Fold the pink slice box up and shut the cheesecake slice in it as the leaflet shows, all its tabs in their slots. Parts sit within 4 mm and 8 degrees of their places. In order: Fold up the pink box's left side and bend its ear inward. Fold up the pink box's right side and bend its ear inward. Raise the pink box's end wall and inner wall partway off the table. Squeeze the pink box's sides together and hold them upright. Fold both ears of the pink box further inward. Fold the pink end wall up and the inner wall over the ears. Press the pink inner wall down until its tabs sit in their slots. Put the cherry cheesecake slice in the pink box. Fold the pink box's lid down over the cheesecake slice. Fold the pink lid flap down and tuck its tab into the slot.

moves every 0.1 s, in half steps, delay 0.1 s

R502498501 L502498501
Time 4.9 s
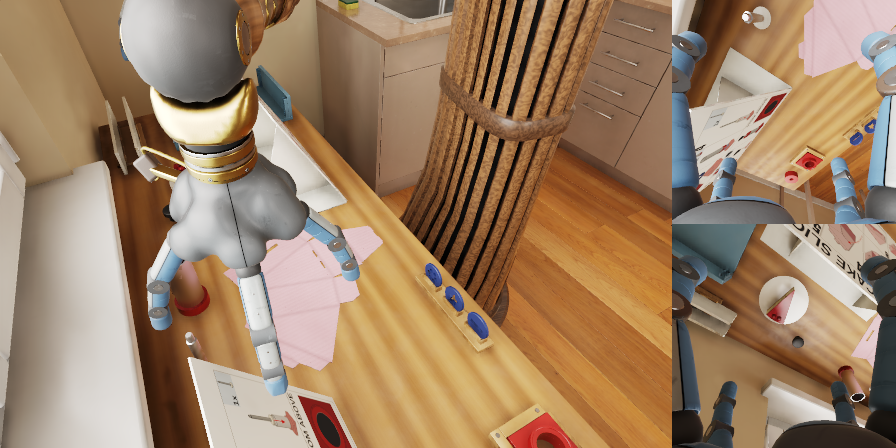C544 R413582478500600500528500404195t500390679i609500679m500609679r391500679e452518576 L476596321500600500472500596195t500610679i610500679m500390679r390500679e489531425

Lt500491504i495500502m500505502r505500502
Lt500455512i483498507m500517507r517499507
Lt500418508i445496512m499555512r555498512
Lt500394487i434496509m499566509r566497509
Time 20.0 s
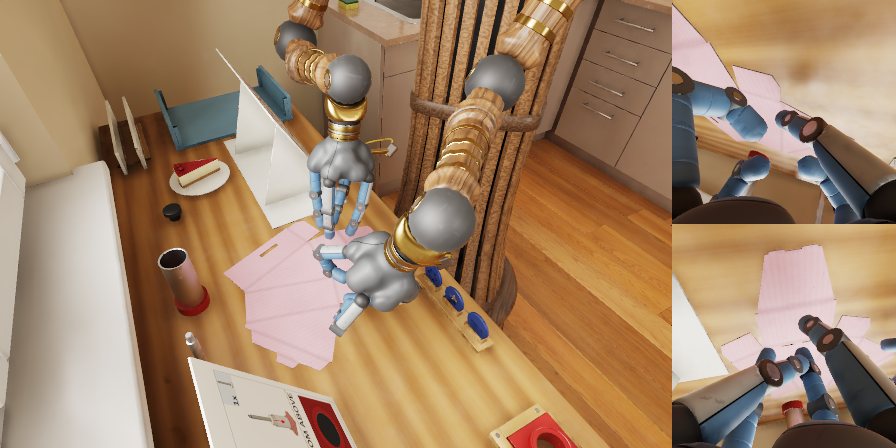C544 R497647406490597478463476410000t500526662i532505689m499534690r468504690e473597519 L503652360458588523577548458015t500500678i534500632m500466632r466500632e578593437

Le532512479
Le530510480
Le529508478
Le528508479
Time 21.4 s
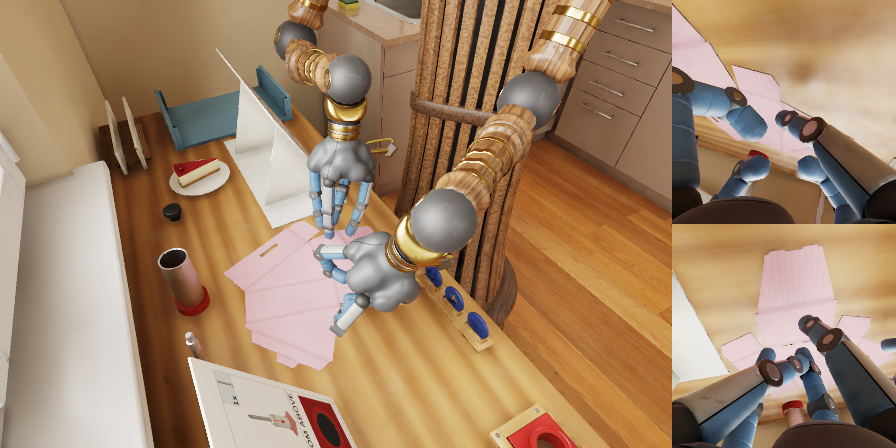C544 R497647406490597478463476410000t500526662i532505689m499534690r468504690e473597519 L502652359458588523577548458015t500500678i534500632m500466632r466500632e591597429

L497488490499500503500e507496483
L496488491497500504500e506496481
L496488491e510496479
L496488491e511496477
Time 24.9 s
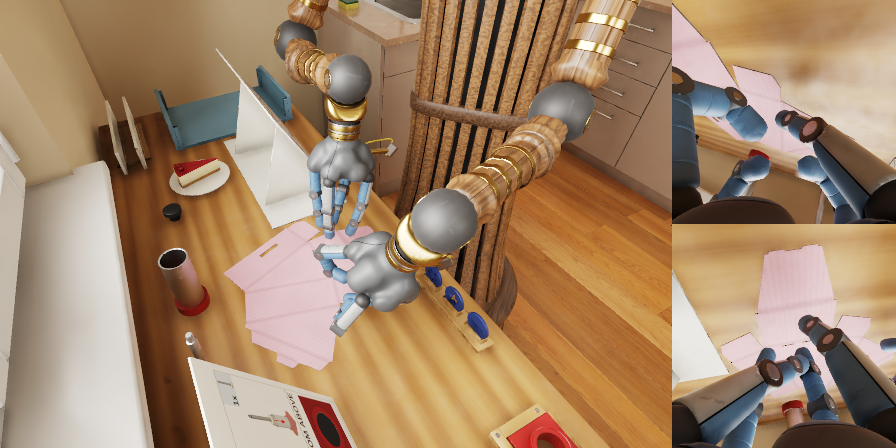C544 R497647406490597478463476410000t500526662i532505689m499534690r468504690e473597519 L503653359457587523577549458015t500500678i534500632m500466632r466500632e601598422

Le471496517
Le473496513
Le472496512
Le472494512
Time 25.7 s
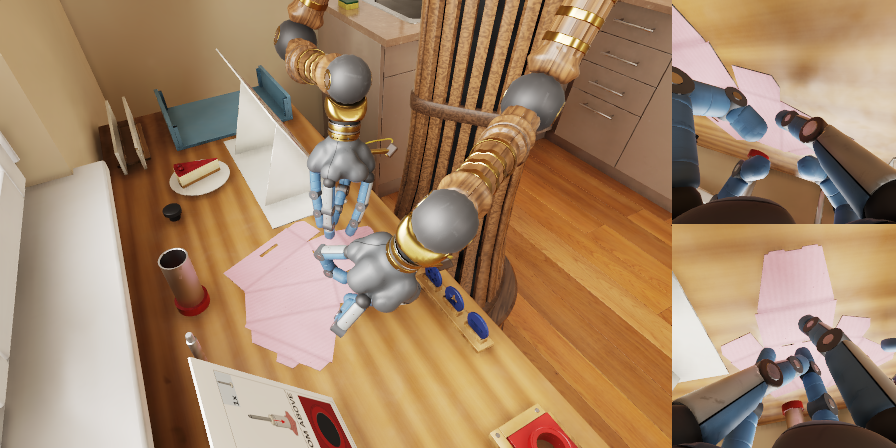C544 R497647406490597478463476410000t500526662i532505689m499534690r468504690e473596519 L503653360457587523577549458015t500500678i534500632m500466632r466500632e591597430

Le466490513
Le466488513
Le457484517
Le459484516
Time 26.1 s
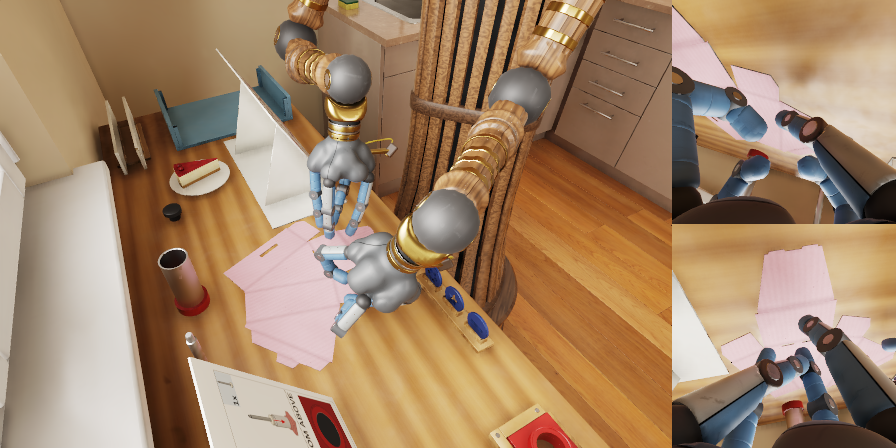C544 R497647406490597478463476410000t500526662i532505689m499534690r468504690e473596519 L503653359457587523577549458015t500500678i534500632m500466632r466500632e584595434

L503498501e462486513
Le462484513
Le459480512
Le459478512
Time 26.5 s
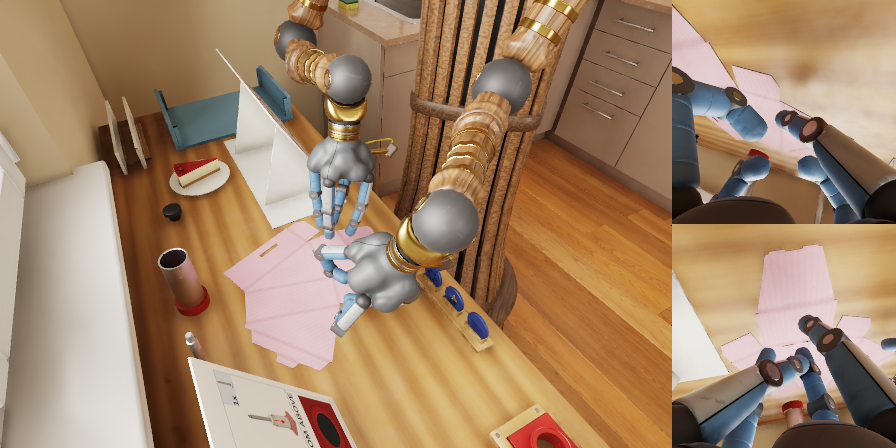C544 R497647406490597478463476410000t500526662i532505689m499534690r468504690e473597519 L503653359457587523577549458015t500500678i534500632m500466632r466500632e577592438

Le458476510
Le455472509
Le455470509
Le454470507
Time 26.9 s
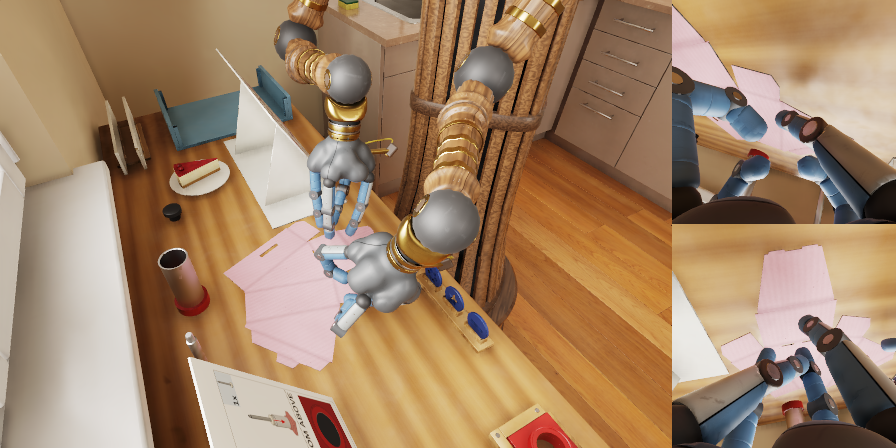C544 R497647406490597478463476410000t500526662i532505689m499534690r468504690e473596519 L503653359457587523577549458015t500500678i534500632m500466632r466500632e568587442

Le454468505
Le454464503
Le456462502
Le455460500
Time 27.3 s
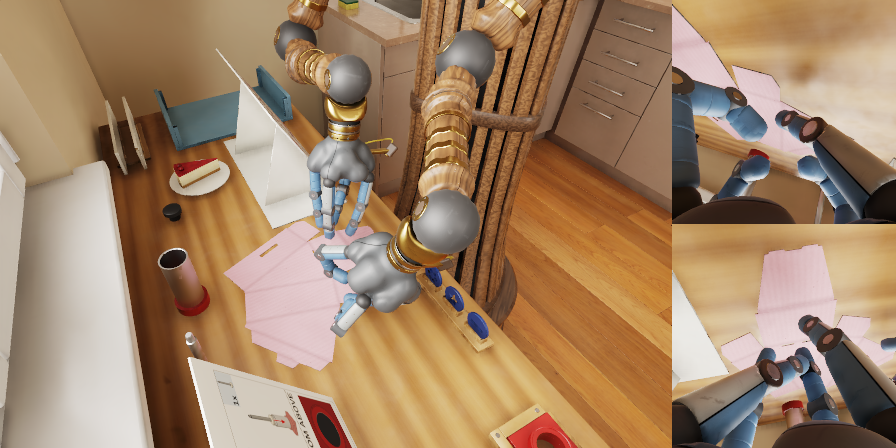C544 R497647406490597478463476410000t500526662i532505689m499534690r468504690e473596519 L503653360457587523577549458015t500500678i534500632m500466632r466500632e559580444

Le456458497
Le457456495
Le458454492
Le459452489
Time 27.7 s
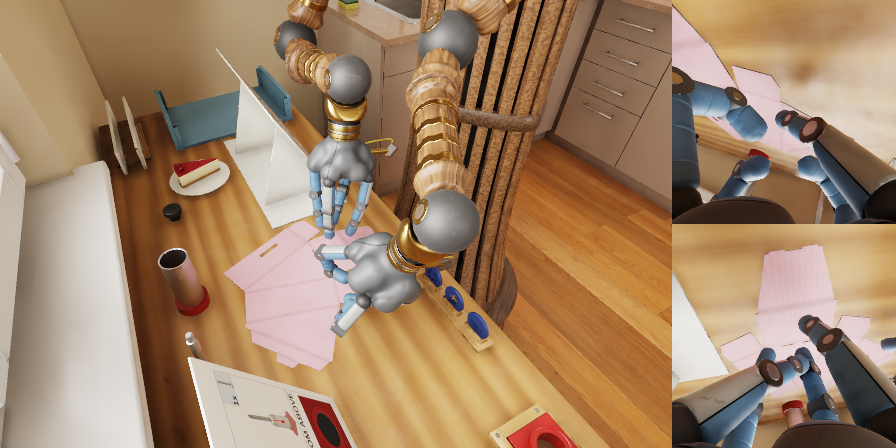C544 R497647406490597478463476410000t500526662i532505689m499534690r468504690e473596519 L503653360457587523577549458015t500500678i534500632m500466632r466500632e550570444

Le462452488
hold
hold
hold
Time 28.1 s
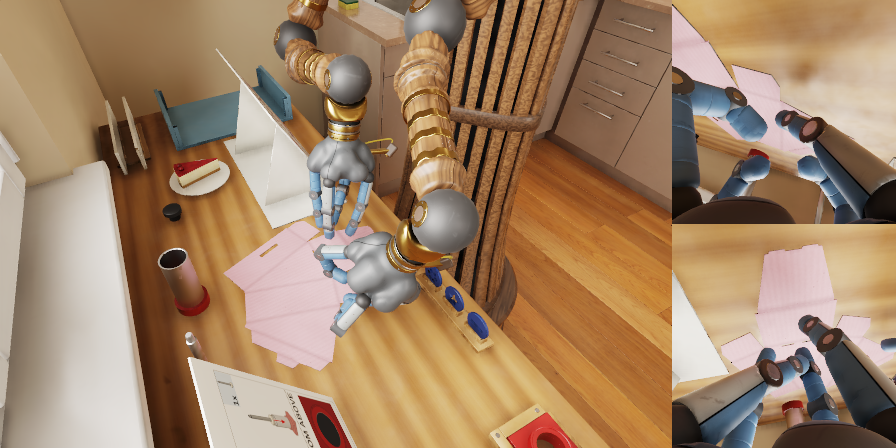C544 R497647406490597478463476410000t500526662i532505689m499534690r468504690e473596519 L503653359457587523577549458015t500500678i534500632m500466632r466500632e545564444

hold
hold
Le516522496
Le535544498
Le541550497
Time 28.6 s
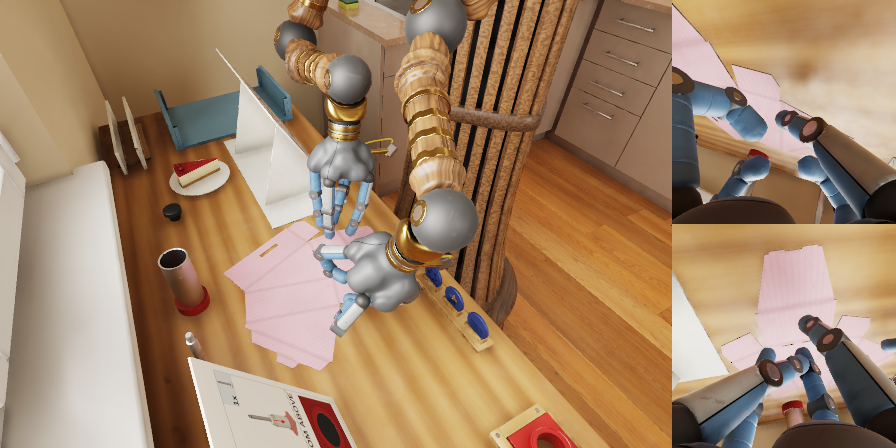C544 R497647406490597478463476410000t500526662i532505689m499534690r468504690e473597519 L502652359458588523577548458015t500500678i534500632m500466632r466500632e548569444

Le542544495
Le543542492
Le544540489
Le543538487
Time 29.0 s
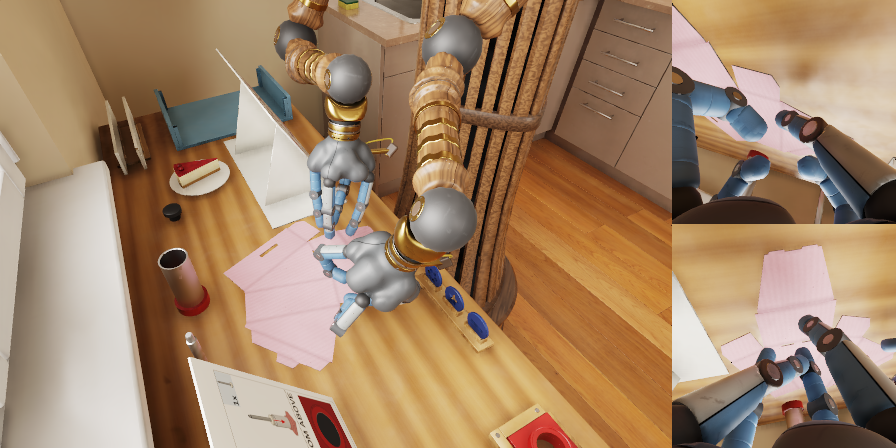C544 R497647406490597478463476410000t500526662i532505689m499534690r468504690e473596519 L503652359458588523577548458015t500500678i534500632m500466632r466500632e558579444

Le542536486
Le543532483
Le542530481
L503498501501500502500e541526479
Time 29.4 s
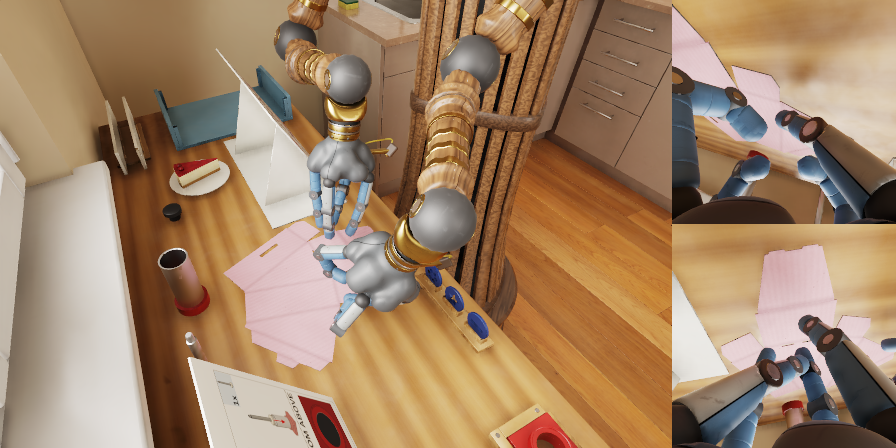C544 R497647406490597478463476410000t500526662i532505689m499534690r468504690e473596519 L503652359458588523577548458015t500500678i534500632m500466632r466500632e567586442

Le538524478
Le538522478
Le538520478
Le537516479
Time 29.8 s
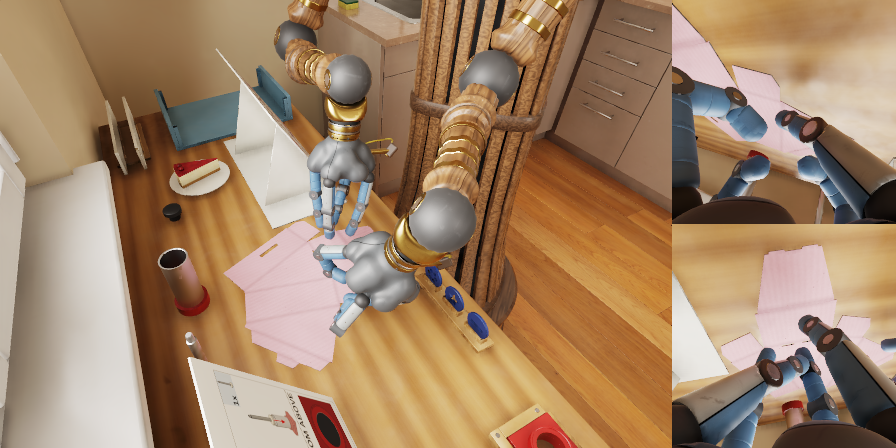C544 R497647406490597478463476410000t500526662i532505689m499534690r468504690e473597519 L503652359458588523577548458015t500500678i534500632m500466632r466500632e576591438

Le534514478
Le532514479
Le531512478
Le529508478
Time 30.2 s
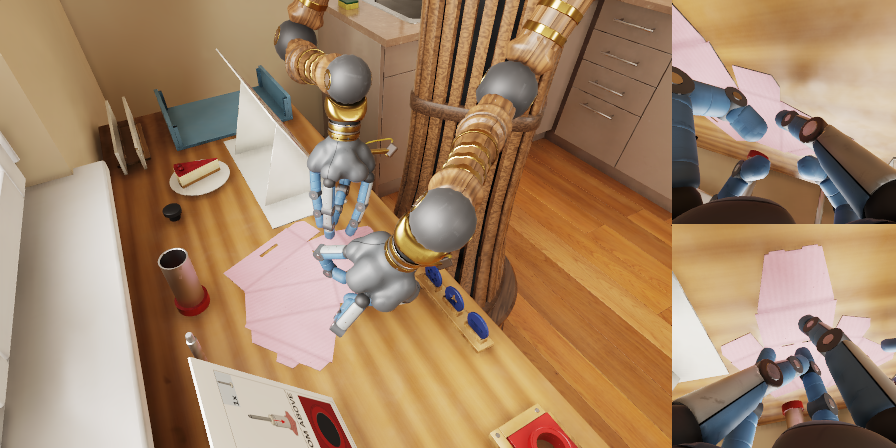C544 R497647406490597478463476410000t500526662i532505689m499534690r468504690e473597519 L503653360458588523577548458015t500500678i534500632m500466632r466500632e584595434

Le527506478
Le524506481
hold
hold
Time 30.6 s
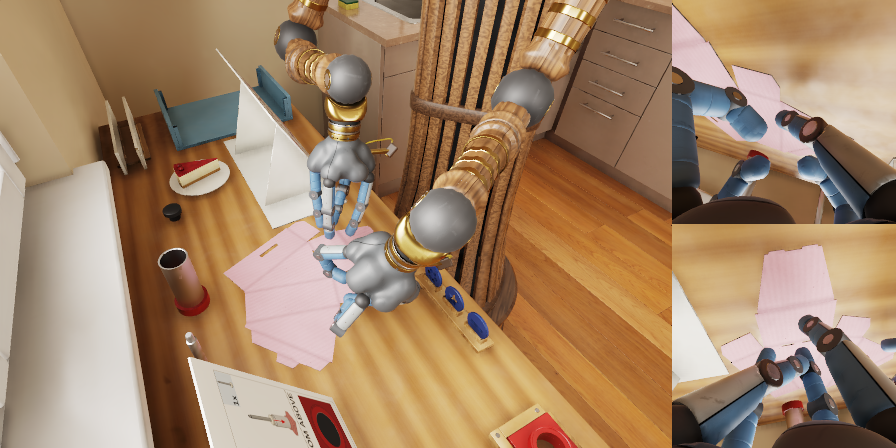C544 R497647406490597478463476410000t500526662i532505689m499534690r468504690e473597519 L503653359458588523577548458015t500500678i534500632m500466632r466500632e589596431

hold
hold
hold
L502496499
L498492496498500501500e501498488
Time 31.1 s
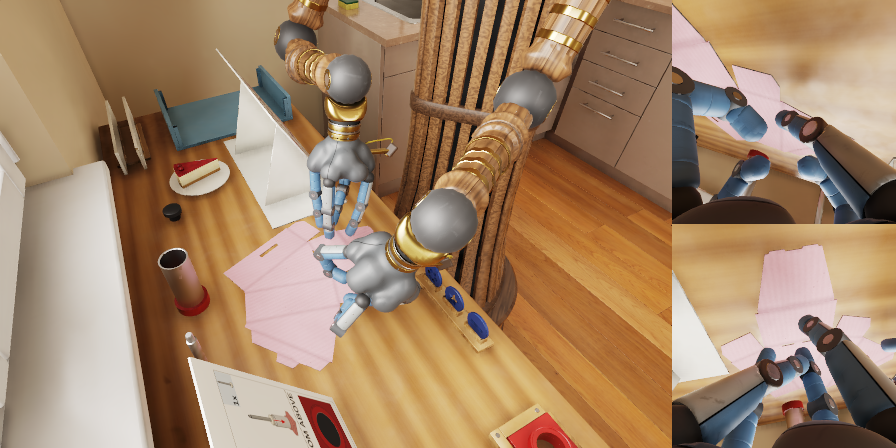C544 R497647406490597478463476410000t500526662i532505689m499534690r468504690e473597519 L502652359458588523577548458015t500500678i534500632m500466632r466500632e589596431

L496490493e504498485
L496488491499500503500e504496485
L493484490497500504500e504496482
L493484490e506496481
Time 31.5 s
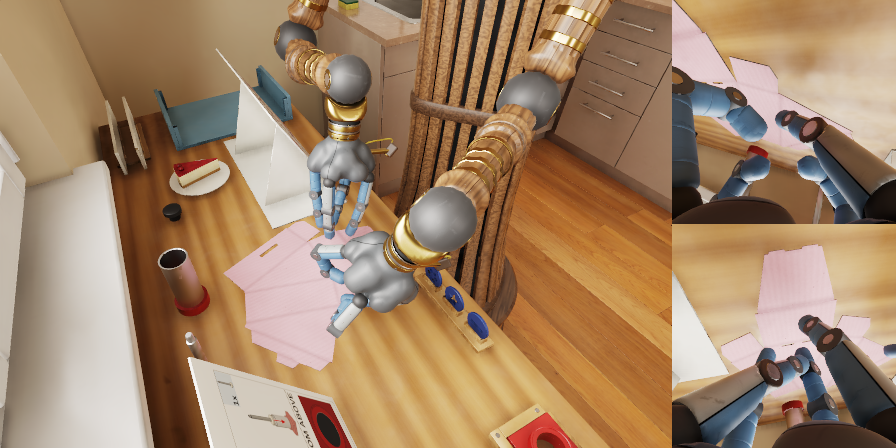C544 R497647406490597478463476410000t500526662i532505689m499534690r468504690e473597519 L501650357457587522576549458015t500500678i534500632m500466632r466500632e590596428

L493484490496500502500e507496479
L492482488497500504500e511496477
L494482487497500504500e512496476
L495484489497500504500e514496475
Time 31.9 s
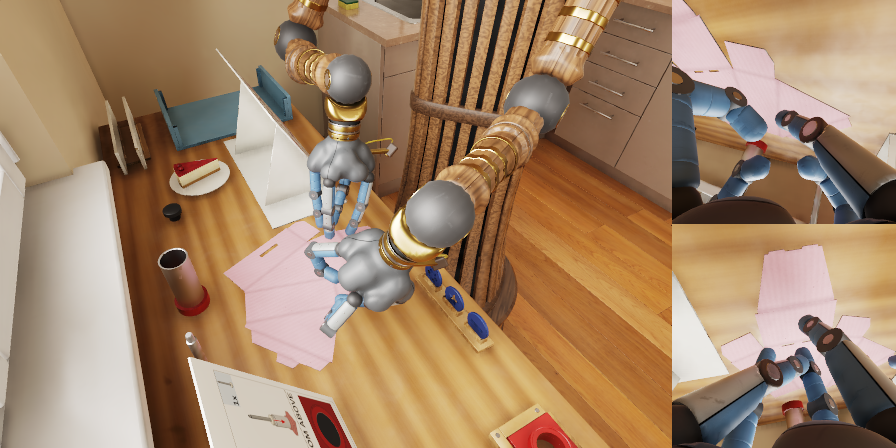C544 R497647406490597478463476410000t500526662i532505689m499534690r468504690e473597519 L499647355455587520576549457015t500500678i534500632m500466632r466500632e593596424

L495486494497500504500e517496476
L497490495e519498475
L500492496498500501500e519498475
Le520498474
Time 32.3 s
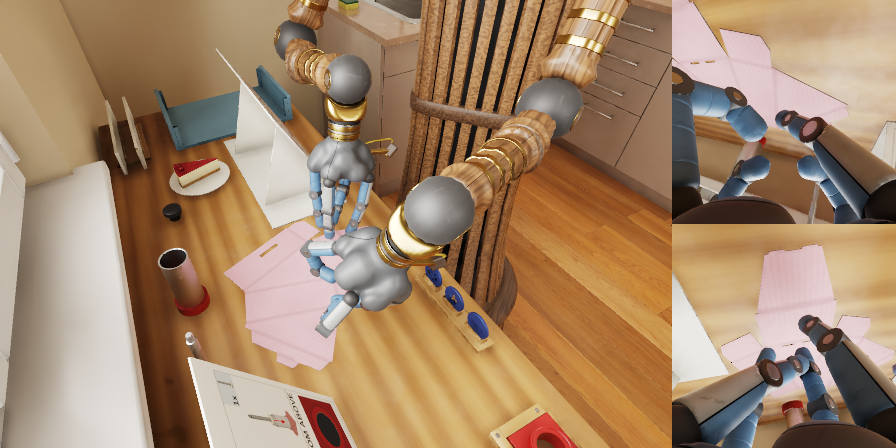C544 R497647406490597478463476410000t500526662i532505689m499534690r468504690e473597519 L497645353455587518575549456015t500500678i534500632m500466632r466500632e597595419

Le521496476
L504502503e522498478
L505504506e523498479
L509508509502500499500e523498479
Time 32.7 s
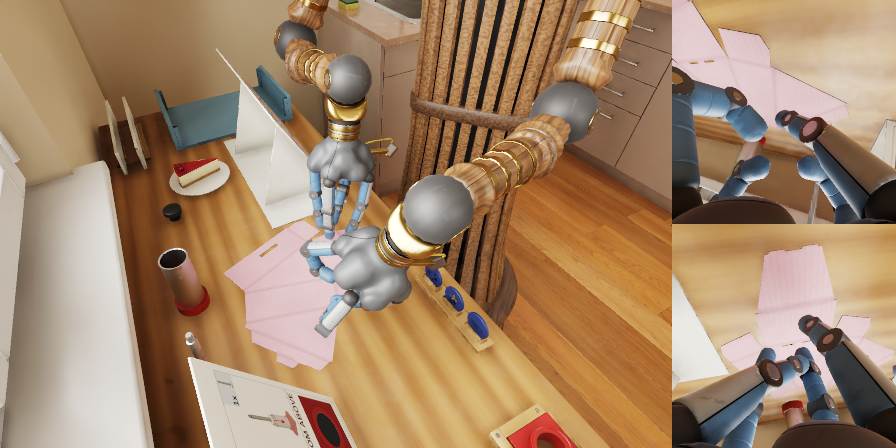C544 R497647406490597478463476410000t500526662i532505689m499534690r468504690e473597519 L497645353455587518575548456015t500500678i534500632m500466632r466500632e602595415

L512510510504500498500e523498479
L513512512e522498482
L513512513504500498500e521498485
L513514513504500498500e518498487
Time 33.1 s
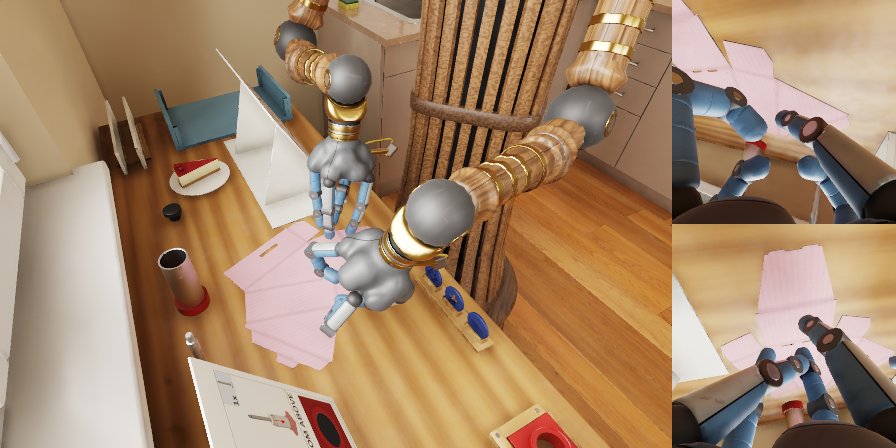C544 R497647406490597478463476410000t500526662i532505689m499534690r468504690e473597519 L500648356456588520576548457015t500500678i534500632m500466632r466500632e608596412

L513514512e516498487
L513512512504500498500e516498487
L511510512e512498489
L510508511e509498491
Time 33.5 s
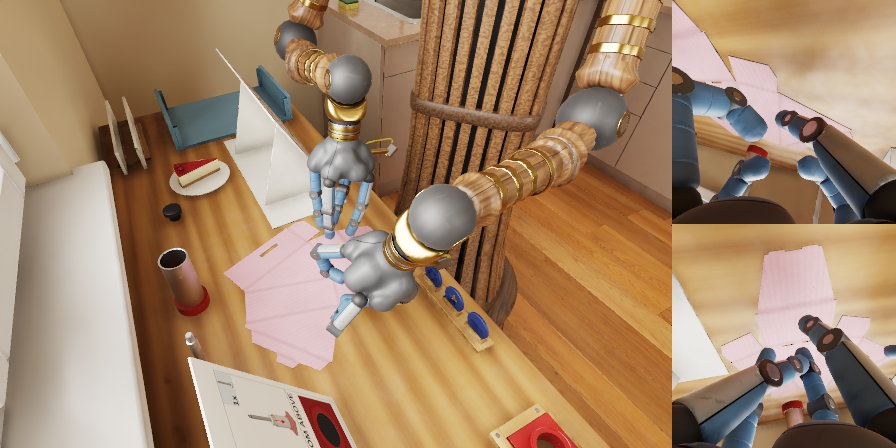C544 R497647406490597478463476410000t500526662i532505689m499534690r468504690e473597519 L502651358457588522577548458015t500500678i534500632m500466632r466500632e612596410

L509506509502500499500e505496493
L507504505e503496492
Le499498494
L503500501
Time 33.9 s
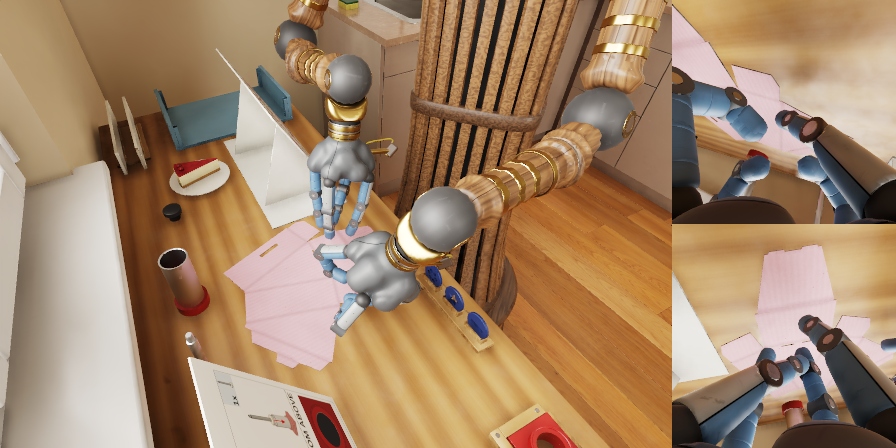C544 R497647406490597478463476410000t500526662i532505689m499534690r468504690e473596519 L503652359458588523577548458015t500500678i534500632m500466632r466500632e613596410

hold
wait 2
L501496502
L496492502501502502500
L488488499499502503500e498490483
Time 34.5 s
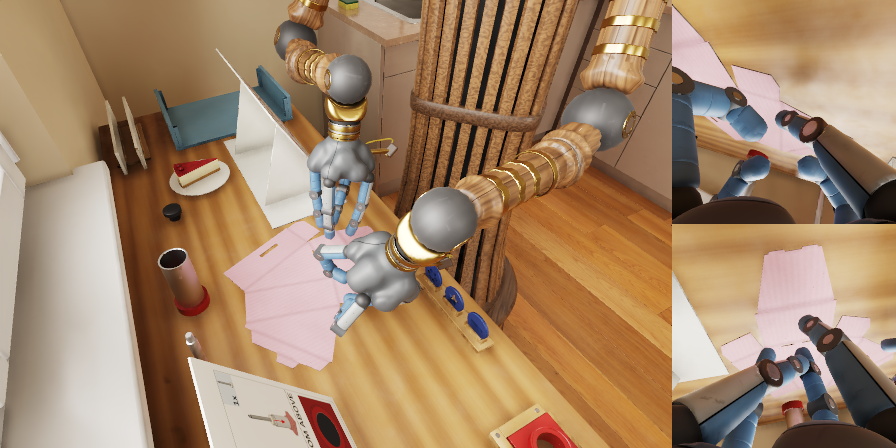C544 R497647406490597478463476410000t500526662i532505689m499534690r468504690e473597519 L502652359457587523577548458015t500500678i534500632m500466632r466500632e613596410

L481482498497502504500e499488476
L479478497497502504500e501486470
L475474499498502505500e502482468
L472472498496502506500e504478464
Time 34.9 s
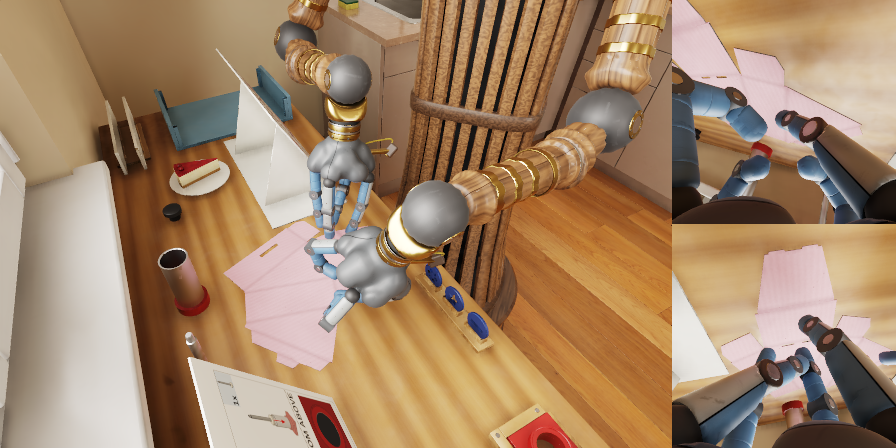C544 R497647406490597478463476410000t500526662i532505689m499534690r468504690e473597519 L497648359455587522575550456015t500500678i534500632m500466632r466500632e613593404

L471472501496502506500e506476459
L475476504496502506500e510474457
L479480504498504505500e511472454
L487486505e512470453
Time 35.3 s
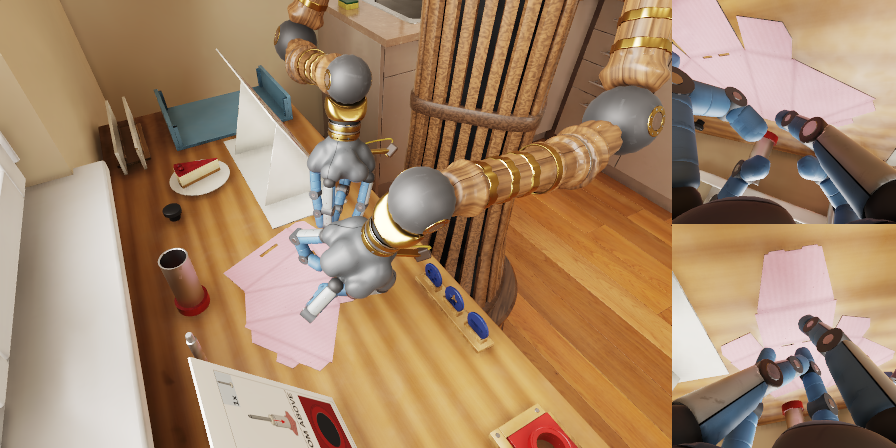C544 R497647406490597478463476410000t500526662i532505689m499534690r468504690e473597519 L491643359453586520572551453015t500500678i534500632m500466632r466500632e615588396

L496492504e517468453
L503498505e521466453
L511504504e522466455
L520512504504500498500e524468459
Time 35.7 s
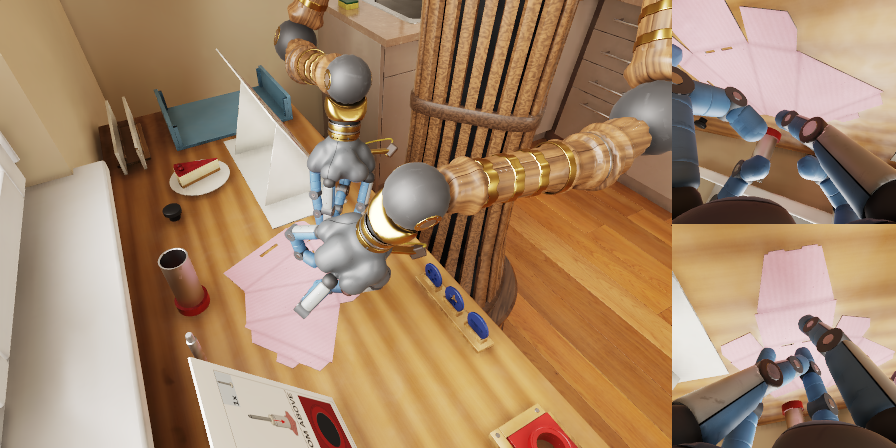C544 R497647406490597478463476410000t500526662i532505689m499534690r468504690e473597519 L490643360453586521572551453015t500500678i534500632m500466632r466500632e620581386

L526516503e523468461
L530520501504498496500e522468464
L533522499504498496500e520470468
L533524499504498494500e518474473
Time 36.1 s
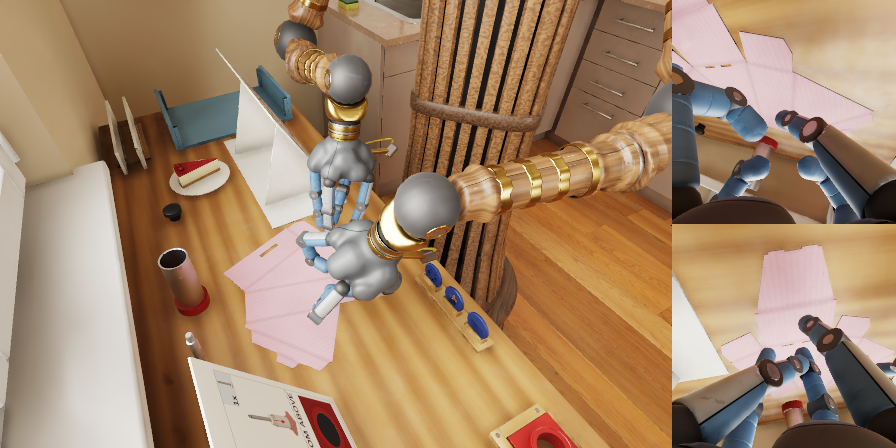C544 R497647406490597478463476410000t500526662i532505689m499534690r468504690e473597519 L496648360455586522574550455015t500500678i534500632m500466632r466500632e626575379

L531520500504496494500e514478479
L527516500e512482483
L522512500501498497500e507486487
L515506499e503492492
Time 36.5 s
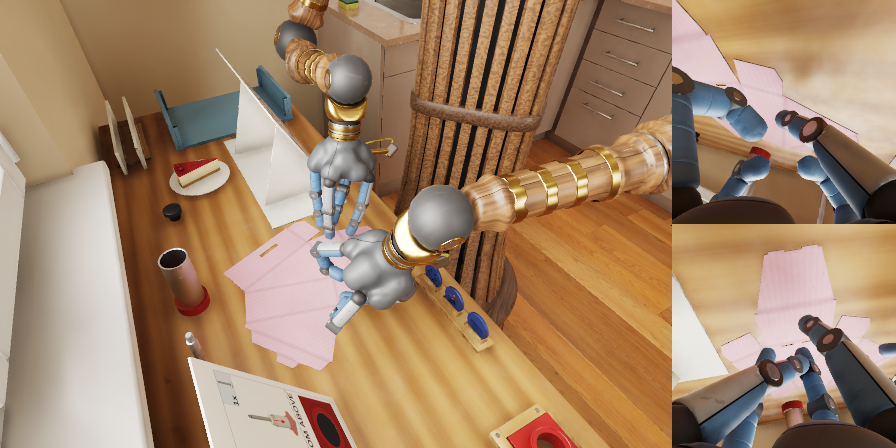C544 R497647406490597478463476410000t500526662i532505689m499534690r468504690e473596519 L502652360457587523577549458015t500500678i534500632m500466632r466500632e630572375

L507500501502500499500
hold
hold
hold
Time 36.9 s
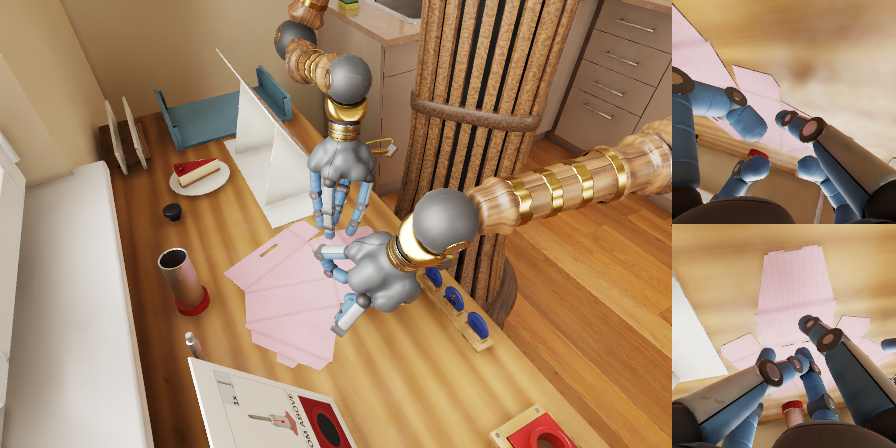C544 R497647406490597478463476410000t500526662i532505689m499534690r468504690e473597519 L503652359457587523577549459015t500500678i534500632m500466632r466500632e630571375

hold
hold
L501500502
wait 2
R500506500 L499508503
R502516499500502500500 L500518504
